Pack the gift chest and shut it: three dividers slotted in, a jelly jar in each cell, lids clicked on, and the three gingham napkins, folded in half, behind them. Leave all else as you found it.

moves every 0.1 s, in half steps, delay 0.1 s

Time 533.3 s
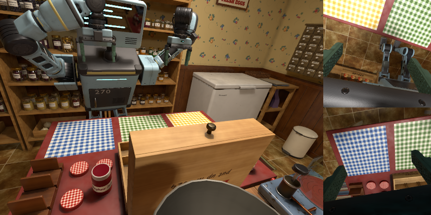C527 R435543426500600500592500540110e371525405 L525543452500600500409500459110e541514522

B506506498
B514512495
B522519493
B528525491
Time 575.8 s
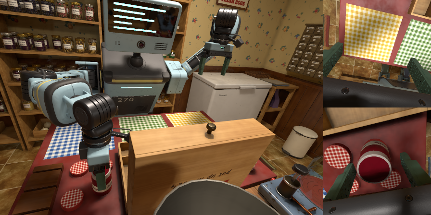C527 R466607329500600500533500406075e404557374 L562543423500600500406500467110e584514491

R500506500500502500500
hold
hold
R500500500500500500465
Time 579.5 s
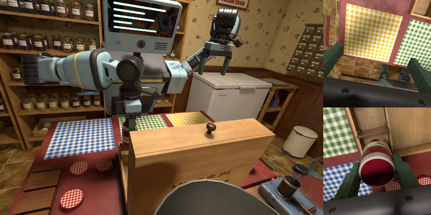C527 R480588364500600500533500406052e406545377 L562543422500600500406500467110e584514491

R499530499
R500538500
R500540500
R499540499
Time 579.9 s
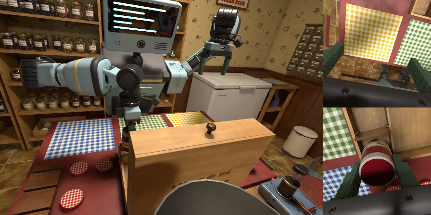C527 R480595364500600500533500406052e405548376 L562543422500600500406500467110e584514491

R500534500
R500524500
R500516500
hold
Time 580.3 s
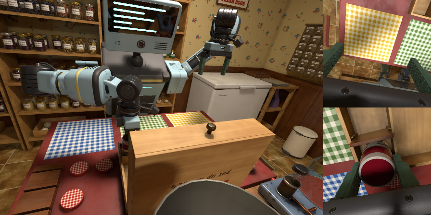C527 R480603364500600500533500406052e404552375 L562543422500600500406500467110e584514491

hold
hold
R500500500
R500504500
R500506500e501494501
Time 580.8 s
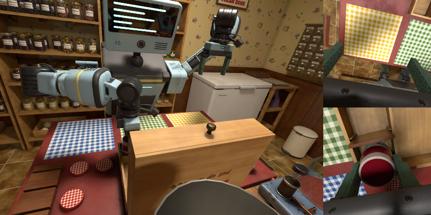C527 R480604364500600500533500406052e404553375 L562543422500600500406500467110e584514491

R500506500
R501504501
R500506500
R500508500
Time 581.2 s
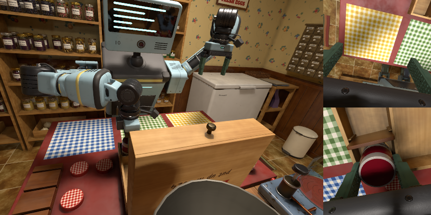C527 R480605364500600500533500406052e404552375 L562543423500600500406500467110e584514491

R500498500
hold
hold
hold
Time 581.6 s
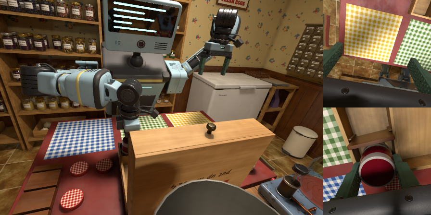C527 R480605364500600500533500406052e404552375 L562543422500600500406500467110e584514491

hold
hold
R500500500500500500524
hold
hold
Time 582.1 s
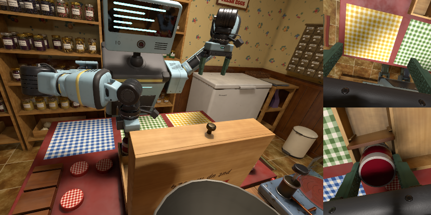C527 R480605364500600500533500406056e404552375 L562543422500600500406500467110e584514491

hold
hold
hold
R500496500
R500484500
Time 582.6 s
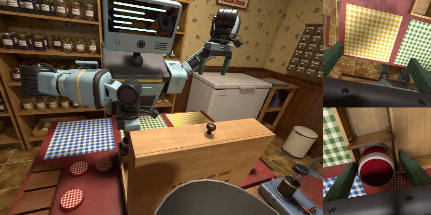C527 R480605364500600500533500406076e404552375 L562543423500600500406500467110e584514491

R500470500
R499454501
R491446498
R473454486
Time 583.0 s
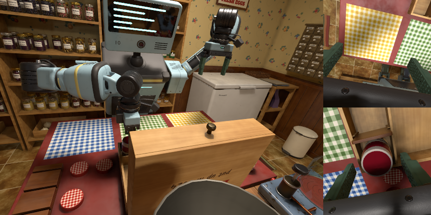C527 R480597364500600500533500406076e404550376 L562543422500600500406500467110e584514491

R452466475
R436480469
R431490466
R431500466e447504508
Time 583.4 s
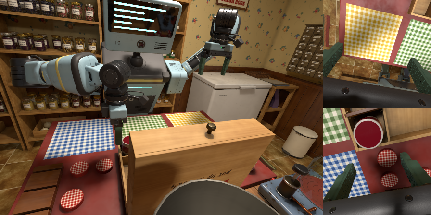C527 R467590357500600500533500406076e394548377 L562543422500600500406500467110e584514491

R431510466e445508509
R428516466e445514509
R428520466e448520509
R429520467e451516512
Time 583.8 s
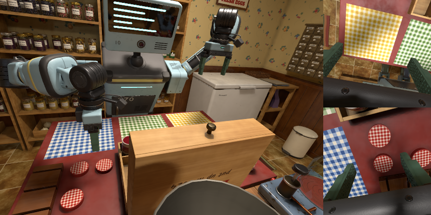C527 R453593351500600500533500406076e384550379 L562543423500600500406500467110e584514491

R441526473
R462538482
R481544491
R493538496
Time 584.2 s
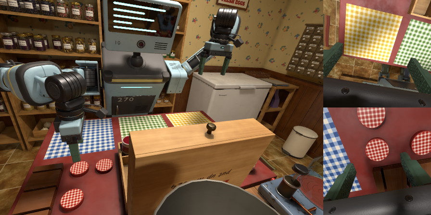C527 R442601346500600500533500406076e374555381 L562543423500600500406500467110e584514491

R500526500
R501512501
hold
hold
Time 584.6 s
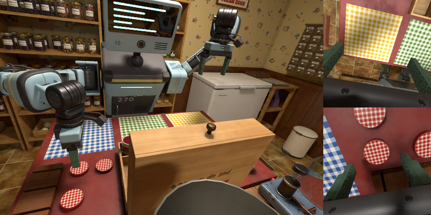C527 R442605346500600500533500406076e374557381 L562543423500600500406500467110e584514491

hold
L501498501
R500500500 L506498503497496500500
L510496507497492500500
L515492511497492500500
L520490513494488500500
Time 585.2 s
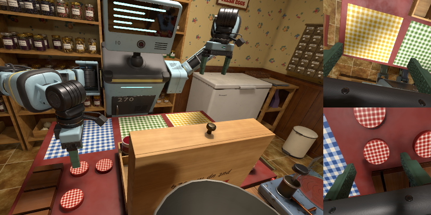C527 R442605346500600500533500406076e374557381 L564542424500600499407499463110e585514492

L525488517493486502500e507506531
L528488520492484503500e506506535
L531486523490480502500e509510538
L534486526490478502500e510514539
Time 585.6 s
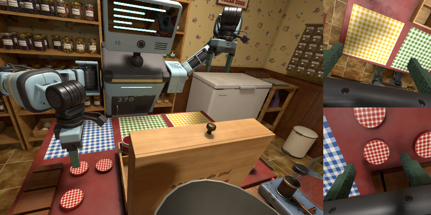C527 R442605346500600500533500406076e374557381 L569539427499600493412495453110e586516498

L536488528489476503500e512518543
L538488532487474505500e513522548
L540488534486474506500e513526548
L541492535486474509500e516532547
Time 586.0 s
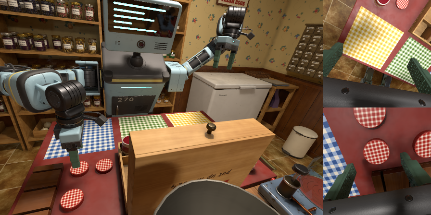C527 R442605346500600500533500406076e374557381 L577537434498599483422488438110e589520508

L542494537485472511500e516536547
L542498537486470512500e516540547
L540502537486472512500e516544542
L540504534486472515500e519550539
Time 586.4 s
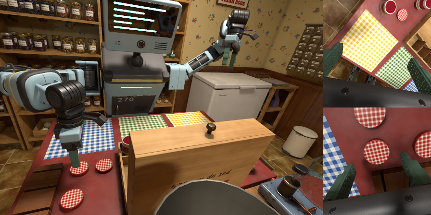C527 R442605346500600500533500406076e374557381 L588536443494595470441472424110e593530521

L538508532487472518500e518554533
L538514527487472518500e518558530
L536522523488474519500e519560523
L535526516490476523500e520560513
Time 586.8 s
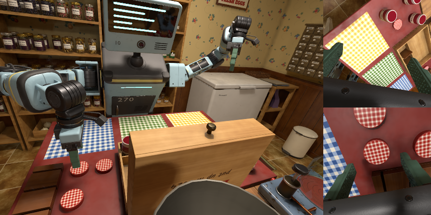C527 R442605346500600500533500406076e374557381 L595539449489591459460458418110e597540526

L534532507494476524500e520562505
L534540499497478524500e520560496
L532548492500480524500e519560491
L528552485504480525500e519556482
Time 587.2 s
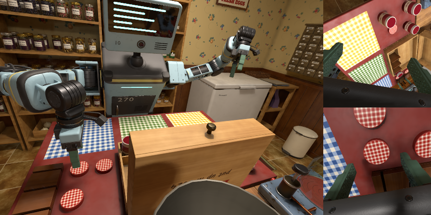C527 R442605346500600500533500406076e374557381 L602547449480586452484449415110e601554527

L522556477508484524500e517548475
L517558470509486522500e519542471
L511556464512488519500
L504552460513490518500e514536458
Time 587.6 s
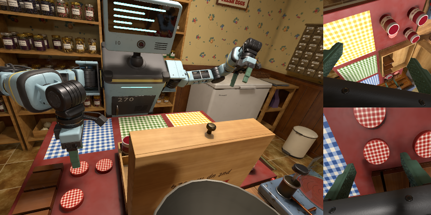C527 R442605346500600500533500406076e374557381 L606559444471584454503453412110e605565522

Re501500501 L497552456515492516500e512530454
Re501500501 L492546452516492512500e511522453
L488540451517494508500e511516450
L483536451516496506500e509512449
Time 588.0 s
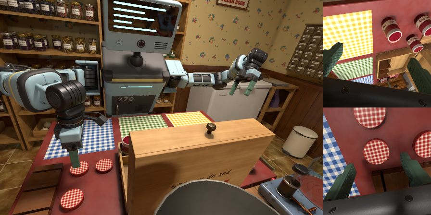C527 R442605346500600500533500406076e374557381 L605571432464586464514467407110e609573509

L480534451517496505500e506506449
L478528453518494501500e505500445
L477522454517494497500e502494450
L476518456515496495500e501488452
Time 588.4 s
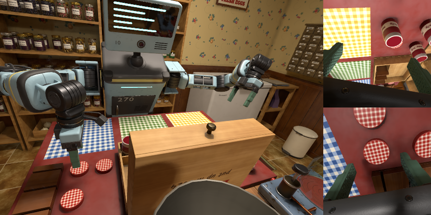C527 R442605346500600500533500406076e374557381 L600577422464590475518480404110e610573497

L477516457517496494500e499480450
L479512461515496492500e497482456
L480508465512496490500e497478459
L482506470514494488500e496478463
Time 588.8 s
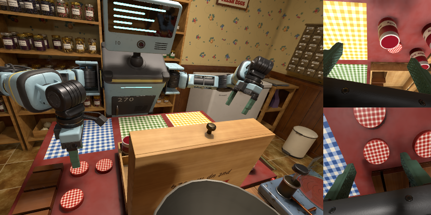C527 R442604346500600500533500406076e374557381 L596579414469594484520489403110e609570489

Re499498501 L485502472512494487500e493476463
L485500475511494485500e492476468
L489498479511494485500e490472472
L492496482509494487500e491468475
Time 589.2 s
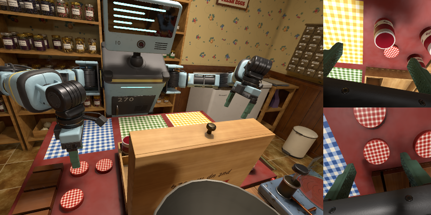C527 R442605346500600500533500406076e374557381 L592580407482598493524497403110e607563480

L492496485507492487500e492478479
L494496486507494487500e491476481
L497498489507494487500e491474483
L498494490504494490500e492478488
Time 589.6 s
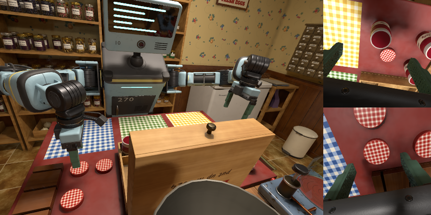C527 R442605346500600500533500406076e374557381 L591579404491600497528500404110e606559476

L498494493502496491500e494484489
L501496496502496491500
L500496497502496491500
L498496496e496488496
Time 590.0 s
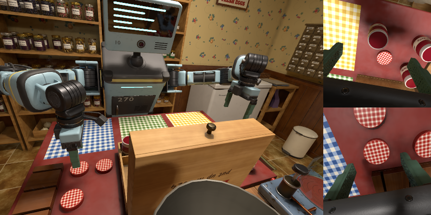C527 R442605346500600500533500406076e374556381 L591578403499600499532500405110e604555473

L500498497501498499500
hold
L500500500
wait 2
L500508500500500500466
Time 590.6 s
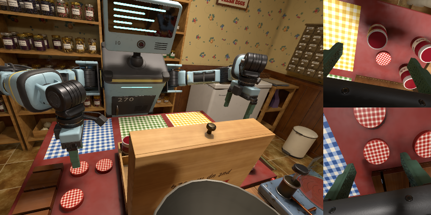C527 R442605346500600500533500406076e374557381 L591577403499600500533500406110e604553473

L499520499
L497534500500502497500
L496546499
L497554497500500500500
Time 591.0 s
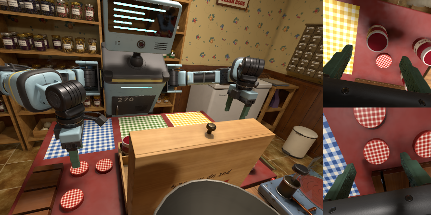C527 R442605346500600500533500406076e374557381 L590584402501600500532500405076e605556474

L499560499
L499562501
L500562500
L500558500
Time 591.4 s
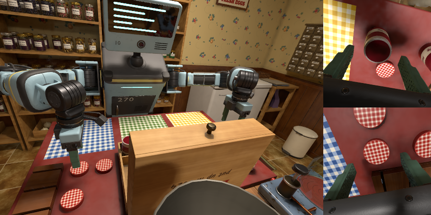C527 R442605346500600500533500406076e374557381 L590596402500600500532500405076e606561475

L500550500e503508508
L500536500e502504504
L500524500
L500512500
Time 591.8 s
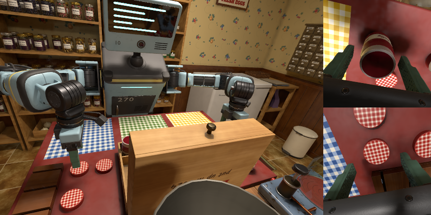C527 R442605346500600500533500406076e374557381 L590606402500600500532500405076e607564477

hold
L500500500
hold
L500500500500500500464
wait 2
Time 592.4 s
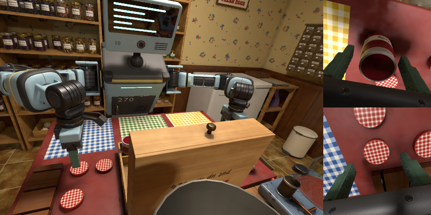C527 R442605346500600500533500406076e374557381 L590607402500600500532500405071e607564477

hold
hold
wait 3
L500488500
L500472500
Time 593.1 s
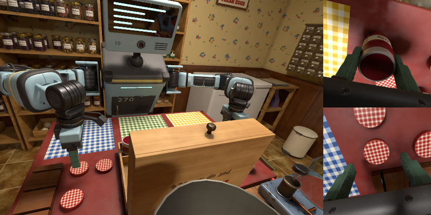C527 R442605346500600500533500406076e374557381 L590607402500600500532500405052e607564477

L500450500
L496432499
L483426495
L471426490
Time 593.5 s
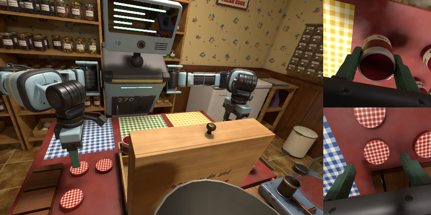C527 R442605346500600500533500406076e374557381 L589595402500600500532500405052e606561476

L457434485
L444442481
L433464476e477468460
L422484472
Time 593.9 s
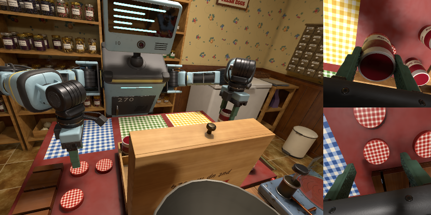C527 R442605346500600500533500406076e374557381 L577582398501600500533500405052e601553466

L418496471
L418500471
L418498471
L418498471
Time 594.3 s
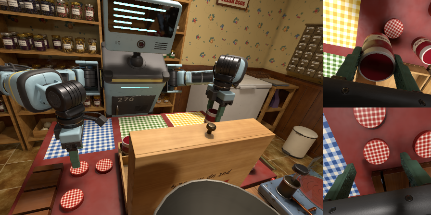C527 R442605346500600500533500406076e374557381 L559581391501600500533500405052e595550455

L417498472e460484449
L415498471e457482452
L418498471e456486454
L418498471e450488451
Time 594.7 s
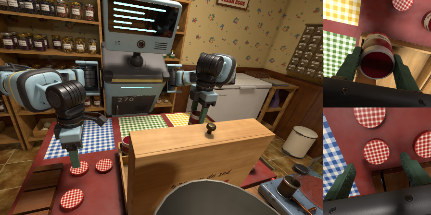C527 R442605346500600500533500406076e374557381 L542581385501600500533500405051e588548447

L418498471e447492451
L418498471e443490453
L418498471e439486457
L418498471
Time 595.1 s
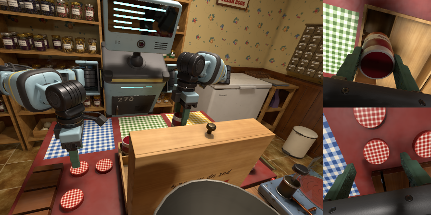C527 R442605346500600500533500406076e374556381 L524581379501600500533500405051e576546436

L420498472500500500500
L420502472
L430512476
L444520481
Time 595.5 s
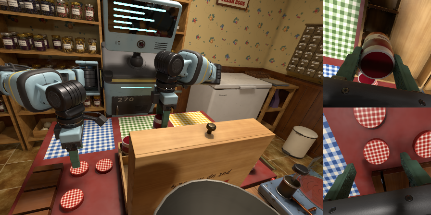C527 R442605346500600500533500406076e374557381 L506582373501600500533500405051e561544427

L461522486
L477520492
L490510496
hold
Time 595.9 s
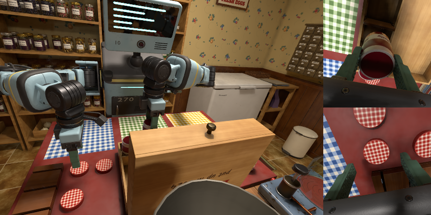C527 R442605346500600500533500406076e374557381 L499587370501600500533500405051e553546423

L500498500
hold
L501500501
L503504506501500501500
L505510507
L505520507
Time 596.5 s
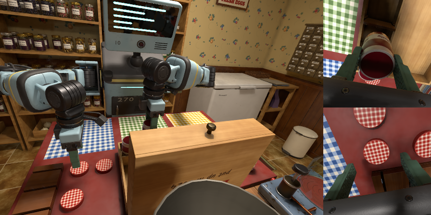C527 R442605346500600500533500406076e374557381 L499587370501600500533500405051e554547423

L503530506
L502540504
L500544503
L500540500
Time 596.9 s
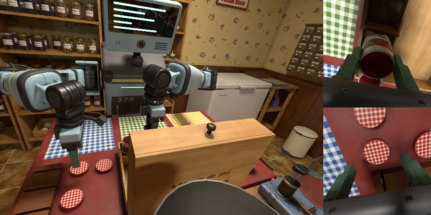C527 R442605346500600500533500406076e374557381 L499594371500600500532500405051e556550423

L500536500
L500526500
L500518500
hold
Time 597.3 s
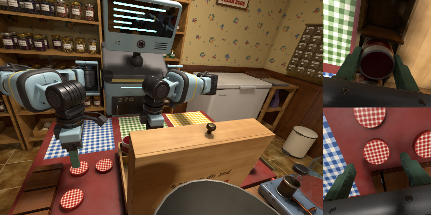C527 R442605346500600500533500406076e374557381 L499602371500600500532500405051e558554422

hold
hold
L500500500
L500502500
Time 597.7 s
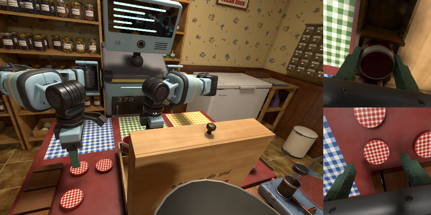C527 R442605346500600500533500406076e374557381 L499603371500600500532500405051e558555422

L500506500
L499506501
L500498500
L500498500
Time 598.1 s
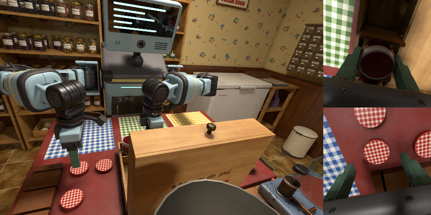C527 R442605346500600500533500406076e374557381 L499604371500600500533500405051e558555422

hold
hold
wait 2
L500500500500500500524
hold
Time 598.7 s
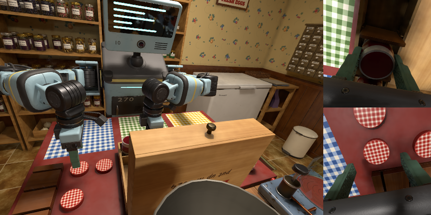C527 R442605346500600500533500406076e374557381 L499604371500600500532500405051e558555422

hold
hold
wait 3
L500488500
L500474500
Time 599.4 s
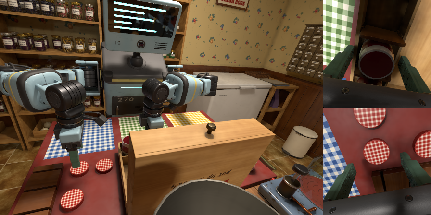C527 R442605346500600500533500406076e374557381 L499604371500600500532500405075e558555422

L501456501
L507442501
L531450507
L561468513
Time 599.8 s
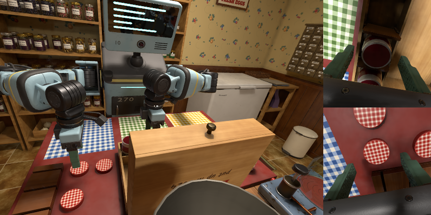C527 R442605346500600500533500406076e374557381 L500595372500600500533500405075e557551423

L583482517
L590490518
L591494519
L591494516
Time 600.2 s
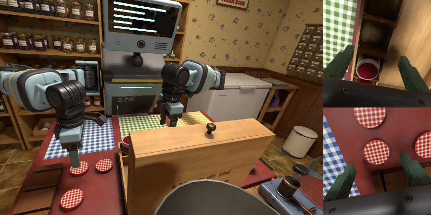C527 R442605346500600500533500406076e374557381 L519590375500600500533500405075e573550432

L589496504e547500538
L589498487500500500500
L587498471
L588500464500498500500
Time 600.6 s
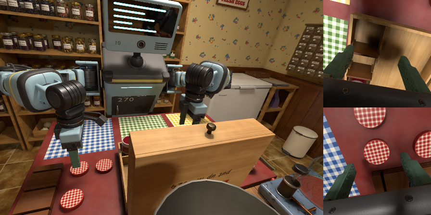C527 R442605346500600500533500406076e374557381 L536589376500600500532500405075e580551437

L586502463
L586502463
L586502463
L585502461
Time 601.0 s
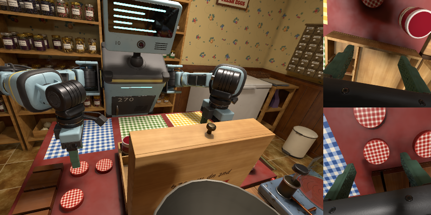C527 R442605346500600500533500406076e374557381 L558589367499600501533501406075e581553438

L572512466
L553522472
L532528480
L514528488
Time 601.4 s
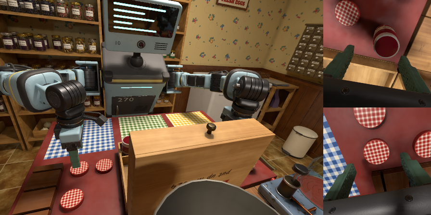C527 R442605346500600500533500406076e374557381 L571591360499600501533501406075e579554435

L503520494
hold
hold
hold
